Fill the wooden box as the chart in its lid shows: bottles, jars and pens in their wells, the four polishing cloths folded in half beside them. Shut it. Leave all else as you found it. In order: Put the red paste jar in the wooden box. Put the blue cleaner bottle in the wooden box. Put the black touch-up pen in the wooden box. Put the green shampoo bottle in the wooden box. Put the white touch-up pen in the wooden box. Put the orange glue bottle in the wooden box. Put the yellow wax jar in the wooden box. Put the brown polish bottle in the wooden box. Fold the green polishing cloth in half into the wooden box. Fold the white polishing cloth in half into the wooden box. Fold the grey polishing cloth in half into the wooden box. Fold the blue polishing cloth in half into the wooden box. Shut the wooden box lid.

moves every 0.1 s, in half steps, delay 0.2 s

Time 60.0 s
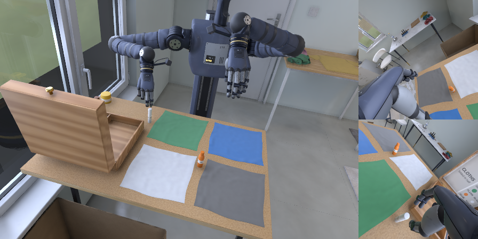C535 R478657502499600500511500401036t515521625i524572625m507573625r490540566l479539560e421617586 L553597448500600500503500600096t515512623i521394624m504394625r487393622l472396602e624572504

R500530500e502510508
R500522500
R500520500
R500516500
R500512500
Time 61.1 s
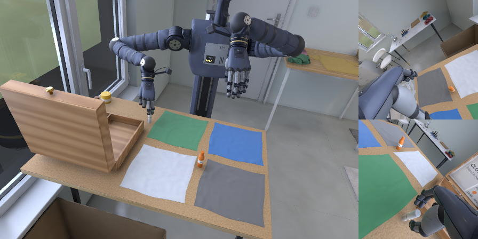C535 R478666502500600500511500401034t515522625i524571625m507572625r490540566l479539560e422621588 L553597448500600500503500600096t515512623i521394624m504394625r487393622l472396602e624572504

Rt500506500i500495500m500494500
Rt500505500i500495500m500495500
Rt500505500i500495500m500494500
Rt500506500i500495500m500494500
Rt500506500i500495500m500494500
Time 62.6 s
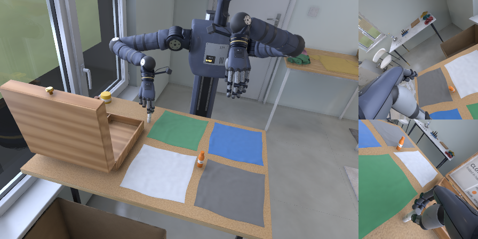C535 R478665502500600500511500401009t515535625i524559625m507561626r490540562l479540556e422621588 L553597448500600500503500600096t515512623i521394624m504394625r487393622l472396602e624572504

Rt501516494m499489495l500500498
R500494500i498493498r500501497l500501498
R500484500t501517494l500501498
R500468500l500501498
R502452500m500489495r500501499
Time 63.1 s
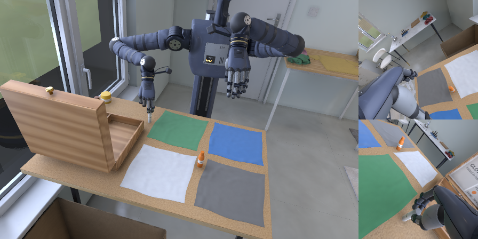C535 R478664503500600500511500401009t515535625i524558625m506560626r490541558l479540553e422620588 L553597448500600500503500600096t515512623i521394624m504394625r487393622l472396602e624572504

R498442500t501518494l500501499
R492440500
R481448498500502500500m499488495r499501499
R464460495500506500500i498492497
R450476494500510500500t501519493
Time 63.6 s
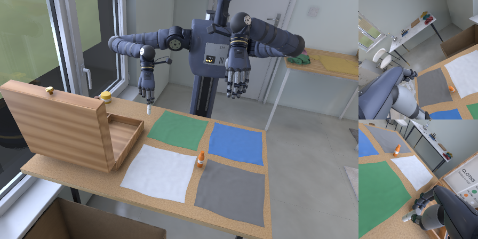C535 R476650502500600500510500401009t515535625i524558625m506560626r490542556l478542551e421618586 L553597448500600500503500600096t515512623i521394624m504394625r487393622l472396602e624572504

R437490492502514500500
R429498492502514500500
R429500490500514502500
R429502490500514502500
R427500490500514502500
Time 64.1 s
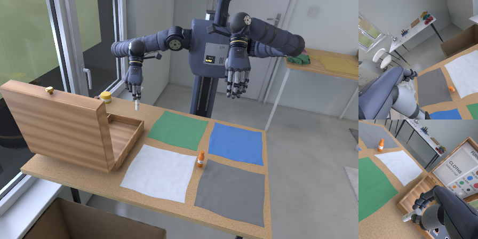C535 R459647500501600500499500400009t515535625i523558625m506560626r490542556l478542551e424628591 L553597448500600500503500600096t515512623i521394624m504394625r487393622l472396602e624572504

R427500490500514500500e504510511
R429500492500514500500e504504507
R429500492498514502500e503502505
R429498490498514502500m500487494
R429500490500514500500
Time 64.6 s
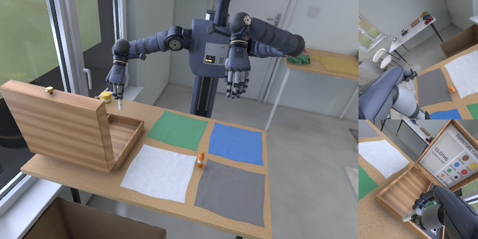C535 R439647498500600500485500401009t515535625i523558625m506560626r490542556l478542551e425631593 L553597448500600500503500600096t515512623i521394624m504394625r487393622l472396602e624572504

R429498490500516500500
R429498490500516502500
R427500492500514502500
R429500492500514502500
R429498490498514500500t500519494
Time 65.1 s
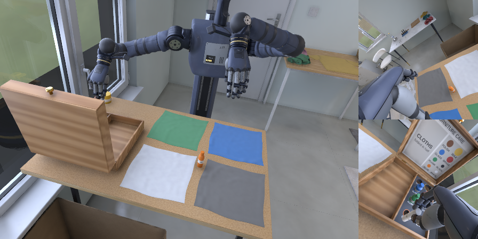C535 R419647495500600500472501404009t515535625i523558625m506560626r490542556l478542551e425629592 L553597448500600500503500600096t515512623i521394624m504394625r487393622l472396602e624572504

R431500490498514500500
R433506493500514500500
R448514494500510502500
R471528496e498496502
R489534498
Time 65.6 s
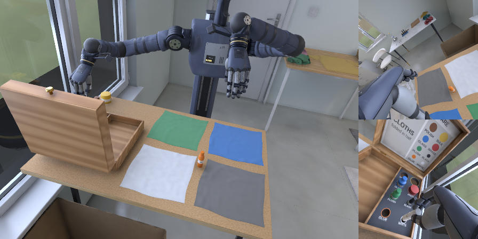C535 R401648493501600500461500408009t515535625i523558625m506560626r490542556l478542551e423626589 L553597448500600500503500600096t515512623i521394624m504394625r487393622l472396602e624572504

R498530500500502500500
R500518500
hold
hold
R502500502t500519493i499493498m499487493
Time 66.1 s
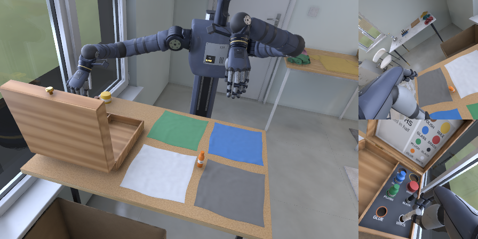C535 R399654492500600500459500409009t515535625i523558625m506560626r490542556l478542551e424627590 L553597448500600500503500600096t515512623i521394624m504394625r487393622l472396602e624572504

hold
R500502500
R500504500
R502506500
R502508502
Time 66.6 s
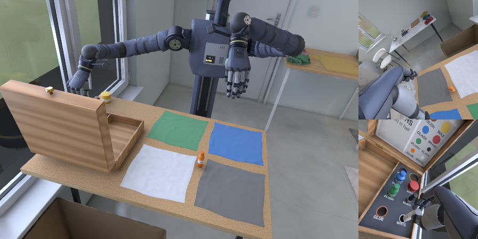C535 R400655492500600500459500409009t515535625i524558625m505559625r490542556l478542551e424627591 L553597448500600500503500600096t515512623i521394624m504394625r487393622l472396602e624572504

R500510502
R500510500
R500510500
R502510500
R500512500
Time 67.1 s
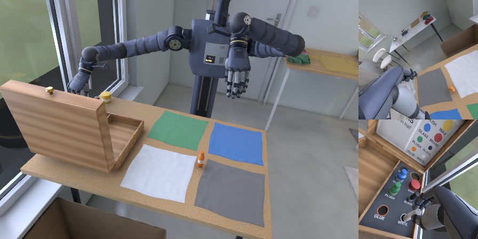C535 R400657493500600500460500409009t515535625i524558625m505559625r490542556l478542551e424628591 L553597448500600500503500600096t515512623i521394624m504394625r487393622l472396602e624572504

R500500500500500500500
R498500500
hold
hold
hold
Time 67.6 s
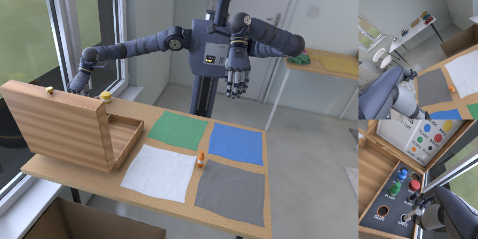C535 R400657492500600500460500409009t515535625i524558625m505559625r490542556l478542551e424629591 L553597448500600500503500600096t515512623i521394624m504394625r487393622l472396602e624572504

Rt499519494i499494498
hold
R500500502
R500496502
R502496500
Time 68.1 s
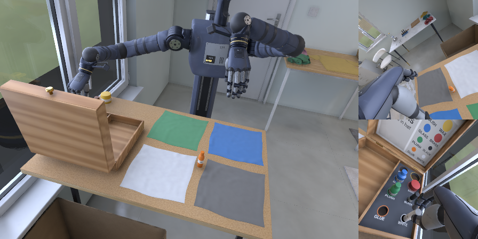C535 R400657493500600500460500409009t514535625i524557625m505559625r490542556l478542551e424629591 L553597448500600500503500600096t515512623i521394624m504394625r487393622l472396602e624572504

R504496499
R506498499
hold
hold
hold
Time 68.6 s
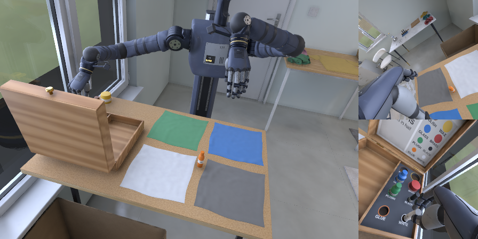C535 R401657492500600500460500409009t514534625i524557625m505559625r490542556l478542551e424629591 L553597448500600500503500600096t515512623i521394624m504394625r487393622l472396602e624572504

hold
R502500502
hold
R502504502
R500506502
R500508502
R500506500
R502506500
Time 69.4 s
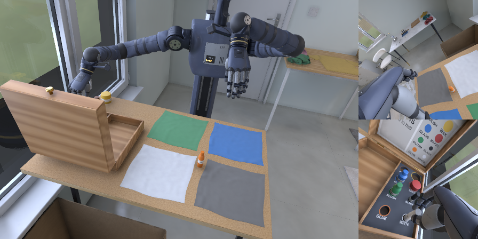C535 R401658493500600500460500409009t514534625i524557625m505559625r490542556l478542551e425630592 L553597448500600500503500600096t515512623i521394624m504394625r487393622l472396602e624572504

R500506500
R498508500
R498510500
R498510500
R498508500
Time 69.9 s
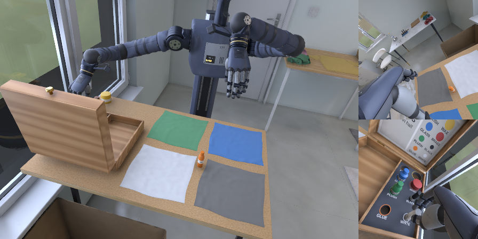C535 R401660493500600500460500409009t514534625i524557625m505559625r490542556l478542551e425630592 L553597448500600500503500600096t515512623i521394624m504394625r487393622l472396602e624572504

R498508500
R498510500
R498510498
R496508499
R496508501
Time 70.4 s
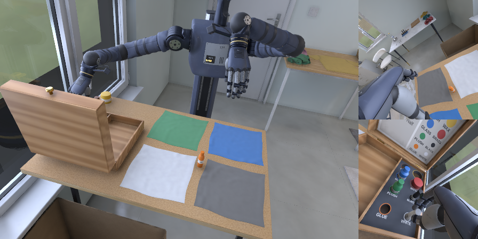C535 R400663493500600500460500409009t514534625i524557625m505559625r490542556l478542551e425631592 L553597448500600500503500600096t515512623i521394624m504394625r487393622l472396602e624572504

R498506500
R500504500
hold
hold
Rt499514495i499496498m500491496
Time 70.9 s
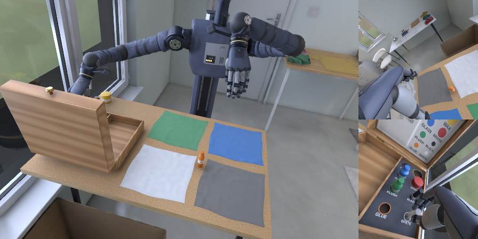C535 R400664493500600500460500409009t514534625i524557625m505559625r490542556l478542551e425631592 L553597448500600500503500600096t515512623i521394624m504394625r487393622l472396602e624572504

Rt500504499i500499500m500497499
Rt500499500i500501500m500501500
Rt500498500i500503500m500502500
Rt500497500i500504500m500503500
Rt500496500i500505500m500504500r500500501
Rt500492499i500507500m500508500r500498503l500499501
Rt501495499m501505500r500498506l501498505
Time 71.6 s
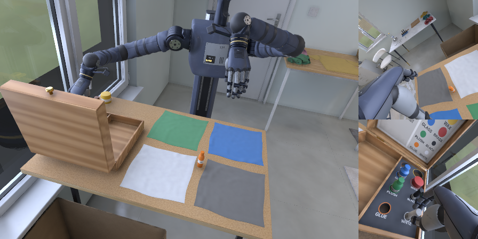C535 R399664493500600500460500409017t514530626i524561625m505563625r490542556l478542551e425632592 L553597448500600500503500600096t515512623i521394624m504394625r487393622l472396602e624572504

Rm501502500r500499504l500499504
Rr500500503l500499502
Rt500501500r500500502l500499504
Rl501499504
Rr500500502
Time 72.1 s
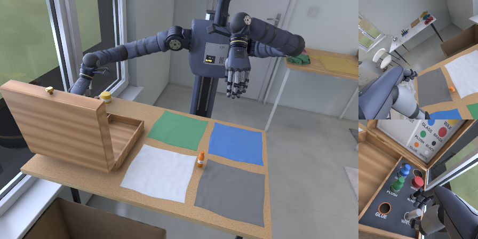C535 R400664493500600500460500409027t515525625i524567625m506568625r490540562l478539556e425632592 L553597448500600500503500600096t515512623i521394624m504394625r487393622l472396602e624572504

Rr500500502
Rr500500502
R500496500r500500502l500500501 Lt500495501i500504501m500505500r500505500l500503502
R500484502 L502500500t500489501i500512501m500512500r500512500l500509505
R502470500 L505502497t500488501i500513501m500512500r500512500
R506452499 L511506496t500487500i500511500m500512500r500512500l501509504
R513442495 L515508493t500488500i500511500m500512500r500512500l501510503
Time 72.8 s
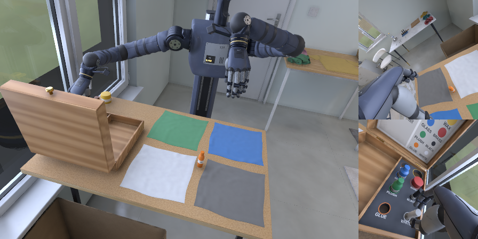C535 R400661493500600500460500409026t515526625i524567625m506567625r490540566l478539560e425631591 L553597447500600500503500600082t515502624i521406626m504404625r488404622l472403606e625573504

R532452485500496500500 L522510487500502500500t500498500i500501500m500501500r500506500l500506502
R547472480502492500500 L524512487500504500500t500490500i500505500m500503500r500506500l500506501
R532486487 L514508491t500496500m500504500
R511496496e504514491 L505504497i500504500m500505500l500503500
Re510530488 Lt500498500m500501500
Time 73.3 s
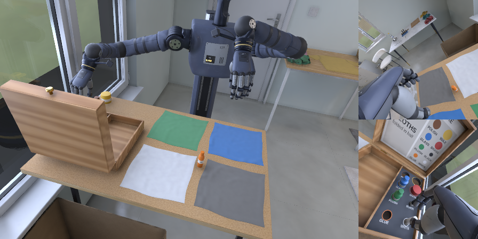C535 R407651489500600501463500407026t515526625i524567625m506567625r490540566l478539560e423625589 L558600445500600500504500600059t515488625i521416626m504414625r488416622l473414609e628575504

R515502493498498500500t500493500i500508500m500507500e511532483 L504502499t500488499i500506500m500502500
R549500478500494500500t500491500i500509500m500509500e504514481 L518510490500502500500t500498500i500502500m500501500
R577498466500490500500 L533518481500506500500t500504500i500500499m500502500
R584496463500490500500 L538520478500506500500i500498500
R585500464500490500500 L535518481500504500500t500504500
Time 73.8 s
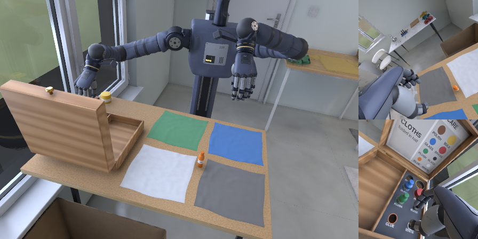C535 R414651486500600500465500406040t515519625i524574625m506575625r490540566l478539560e424629584 L560601443500600500505500600050t515483624i521420626m504417625r488417622l472415609e631577504

R583500465500488500500 L531516483500504500500
R583500465498488498500 L531516483500506500500
R585498464498490498500 L535518481500506500500
R586500462500490498500 L535520481500506500500
R584500463500490500500 L535518481
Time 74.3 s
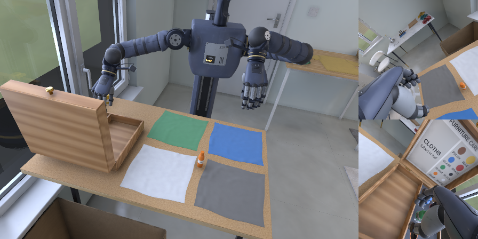C535 R437651477500600500475500403044t515517625i524576625m506576625r490540566l478539560e424627573 L569606438500600500511500599056t515488624i521418626m504418625r488417622l472415609e638581505

R585500464500488500500 L533518481500504500500
R583500465500488500500 L533518481500506500500e522510506
R583500465500490498500 L533516481498506502500e522508506
R585498464500490498500 L535516483498504500500
R585500464500490500500 L533520483500504500500
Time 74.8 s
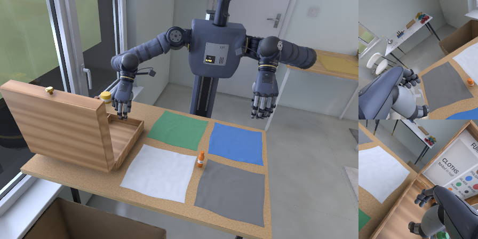C535 R460651467500600500485500401044t515517625i524576625m506576625r490540566l478539560e433636555 L579611433500600500516500599056t515488624i521418626m504418625r488417622l472415609e644585506

R582500463498490500500 L533520481500506500500
R582500463498488500500 L533518481500506500500
R583500465500488500500 L533516481500504500500
R583500467500490500500 L531518483500504500500
R583498465500490500500 L529516484500506500500
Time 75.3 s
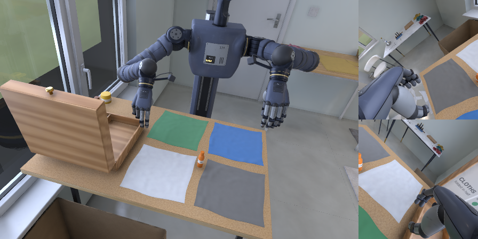C535 R482651456500600500495500400044t515517625i524576625m506576625r490540566l478539560e446641538 L588616427500600500520500598056t515488624i521418626m504418625r488417622l472415609e648589507

R583498465500490500500 L524512487
R583500465500492498500 L516508491500502500500
R583500465498494498500 L509504496
R583500467498496500500
R583500467500496500500
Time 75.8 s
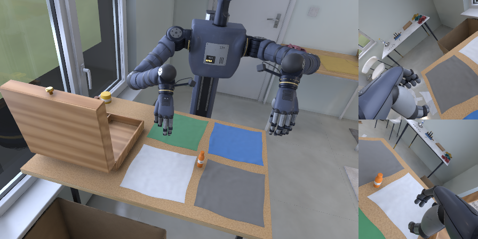C535 R505651447500600501504501400044t515517625i524576625m506576625r490540566l478539560e461641524 L594620424500600500524500597056t515488624i521418626m504418625r488417622l472415609e650591507

R585500466500494500500
R585500464498494500500
R583498465498494500500
R574504471
R555514479
